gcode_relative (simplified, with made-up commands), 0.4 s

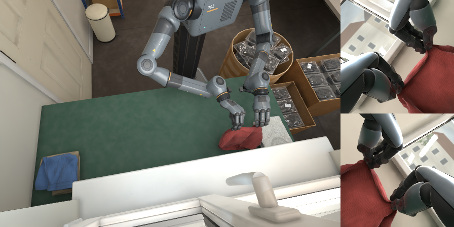R 649 -166 191, 74 -21 -64, 67 27 69, 0, tips 15 40 124, 24 52 126, 6 50 125, -13 47 121. L 681 -62 189, 75 -19 -63, -45 55 -70, 0, tips 16 -47 121, 24 -52 125, 6 -51 124, -13 -48 121. Base. Camera 743 -566 974, -34 17 -93, 42 91 1

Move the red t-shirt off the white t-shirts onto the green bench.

T1 G91 G1 X-36.4 Y9.4 Z-11.8 A1.3 B4.6 C0.0 S0.0
T2 G91 G1 X-36.0 Y9.5 Z-11.9 A1.1 B5.1 C0.0 S0.0
